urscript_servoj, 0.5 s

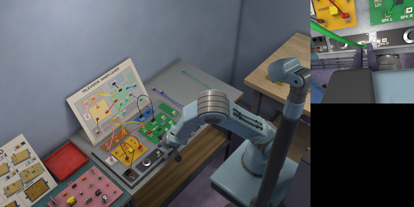R joints -71 37 -36 134 10 -16 40, 443 249 102, 58 5 -81, 6 -100 -2, 10. Torso joints 574. Base. Camera -267 877 1343, 53 -46 -71, -71 -70 -7
servoj([-1.2328, 0.6401, -0.6354, 2.3466, 0.1738, -0.2847, 0.7010])
rq_move(219)
set_torso([0.574])
set_base([0.000, 0.000, 0.0000])

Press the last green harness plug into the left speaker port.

servoj([-1.2895, 0.7727, -0.6554, 2.3144, 0.2953, -0.3464, 0.7657])
rq_move(254)
set_base([0.000, 0.000, -0.0001])
